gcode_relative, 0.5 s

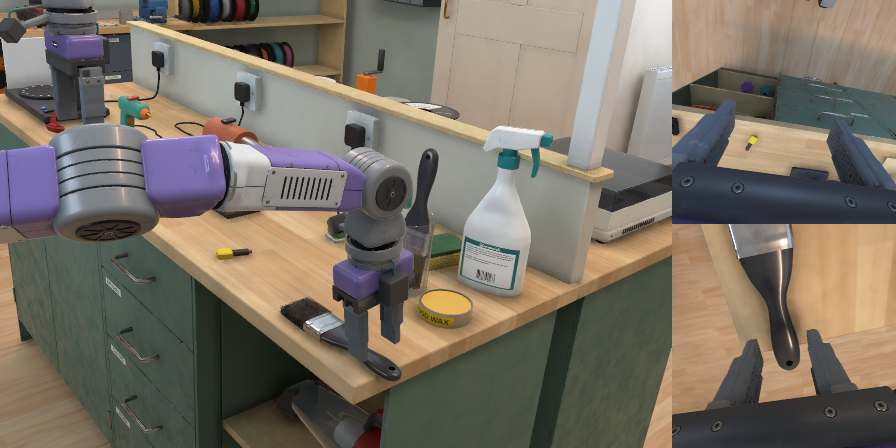R 627 -390 41, 12 0 -99, 99 1 12, 46. L 427 49 253, 0 0 -100, 0 100 0, 94. Camera 70 -953 539, 60 70 -39, 78 -63 6

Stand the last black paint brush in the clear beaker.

T1 G91 G1 X2.3 Y-0.9 Z-23.8
